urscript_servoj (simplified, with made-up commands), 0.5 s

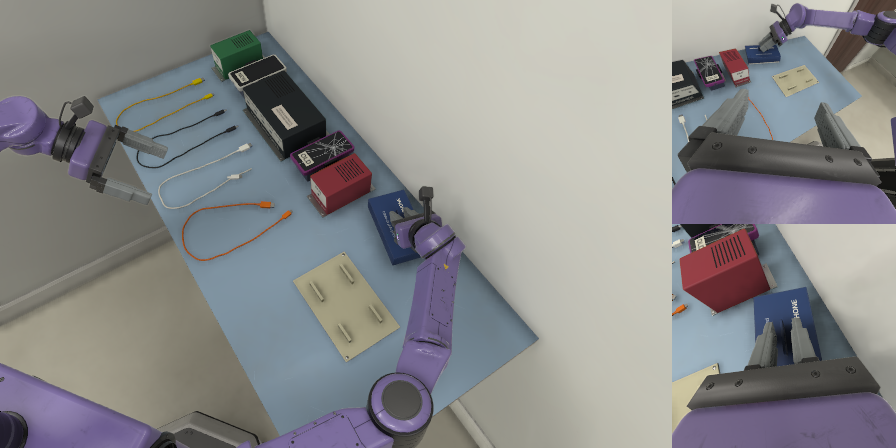R joints 81 51 87 57 119 46 -66, 731 -351 66, 61 48 -63, 61 -79 -1, 24. L joints 164 31 19 111 46 -49 102, 501 75 319, 22 -84 -50, -97 -26 1, 94. Torso joints 680. Base. Camera 108 -416 1023, 49 18 -85, 34 -94 0
right: servoj([1.4220, 0.8926, 1.5143, 0.9936, 2.0747, 0.8058, -1.1519])
right: rq_move(190)
left: servoj([2.8643, 0.5402, 0.3284, 1.9358, 0.8010, -0.8537, 1.7746])
left: rq_move(0)
set_torso([0.680])
set_base([0.000, 0.000, 0.0000])

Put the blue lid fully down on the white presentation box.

right: servoj([1.4941, 0.9412, 1.4906, 1.0726, 2.0255, 0.8245, -1.0798])
right: rq_move(120)
left: servoj([2.8671, 0.5423, 0.3269, 1.9396, 0.8003, -0.8523, 1.7729])
set_base([0.000, 0.000, 0.0002])
